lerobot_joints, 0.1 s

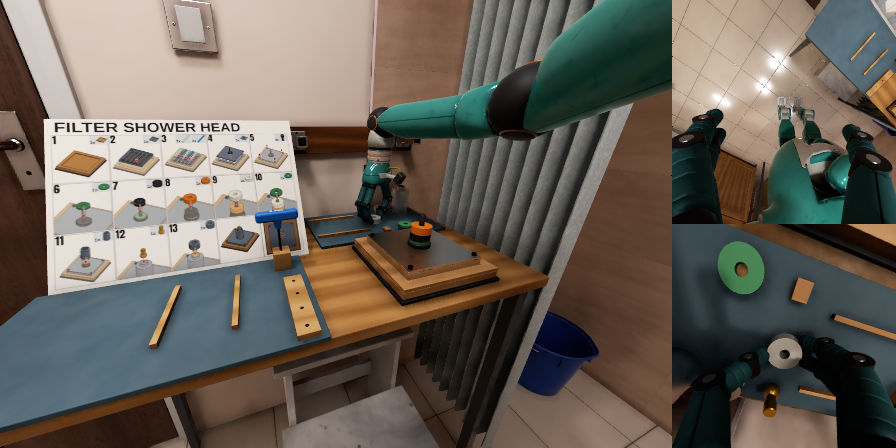R joints 45 70 -22 51 73 -86 -94, 468 -624 26, 2 1 -100, 21 98 1, 29, tips 0 -24 145, 12 23 146, -12 22 146. L joints 122 78 -67 115 -53 101 -17, 342 184 389, 0 -7 -100, 4 -100 7, 126, tips 0 75 145, 12 -74 147, -12 -74 147. Torso joints 466. Base. Head -52 22. Camera 165 -73 252, 58 -73 -37, -78 -62 0
{"right_j1.pos": 45.1, "right_j2.pos": 69.6, "right_j3.pos": -22.3, "right_j4.pos": 51.2, "right_j5.pos": 73.0, "right_j6.pos": -86.5, "right_j7.pos": -94.2, "right_grip.pos": 23, "right_thumb_x.pos": 0.0, "right_thumb_y.pos": -23.8, "right_thumb_z.pos": 145.3, "right_index_x.pos": 11.5, "right_index_y.pos": 23.4, "right_index_z.pos": 146.4, "right_middle_x.pos": -11.5, "right_middle_y.pos": 22.2, "right_middle_z.pos": 146.3, "left_j1.pos": 121.9, "left_j2.pos": 78.4, "left_j3.pos": -67.1, "left_j4.pos": 115.4, "left_j5.pos": -52.8, "left_j6.pos": 100.9, "left_j7.pos": -16.6, "left_grip.pos": 100, "left_thumb_x.pos": 0.0, "left_thumb_y.pos": 75.1, "left_thumb_z.pos": 145.4, "left_index_x.pos": 11.5, "left_index_y.pos": -74.0, "left_index_z.pos": 146.6, "left_middle_x.pos": -11.5, "left_middle_y.pos": -74.0, "left_middle_z.pos": 146.6, "t1.pos": 465.7, "forward.pos": 0.0, "left.pos": 0.0, "turn_left.pos": 0.0, "pan.pos": -51.6, "tilt.pos": 21.9}

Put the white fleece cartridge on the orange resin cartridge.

{"right_j1.pos": 43.3, "right_j2.pos": 71.5, "right_j3.pos": -21.1, "right_j4.pos": 55.2, "right_j5.pos": 74.1, "right_j6.pos": -87.6, "right_j7.pos": -92.2, "right_grip.pos": 11, "right_thumb_x.pos": 0.0, "right_thumb_y.pos": -17.4, "right_thumb_z.pos": 143.7, "right_index_x.pos": 11.5, "right_index_y.pos": 17.6, "right_index_z.pos": 144.8, "right_middle_x.pos": -11.5, "right_middle_y.pos": 17.4, "right_middle_z.pos": 144.7, "left_j1.pos": 121.9, "left_j2.pos": 78.5, "left_j3.pos": -67.1, "left_j4.pos": 115.5, "left_j5.pos": -52.7, "left_j6.pos": 100.9, "left_j7.pos": -16.6, "left_grip.pos": 100, "left_thumb_x.pos": 0.0, "left_thumb_y.pos": 75.1, "left_thumb_z.pos": 145.4, "left_index_x.pos": 11.5, "left_index_y.pos": -74.0, "left_index_z.pos": 146.6, "left_middle_x.pos": -11.5, "left_middle_y.pos": -74.0, "left_middle_z.pos": 146.6, "t1.pos": 465.7, "forward.pos": 0.1, "left.pos": 0.0, "turn_left.pos": 0.0, "pan.pos": -51.5, "tilt.pos": 21.9}
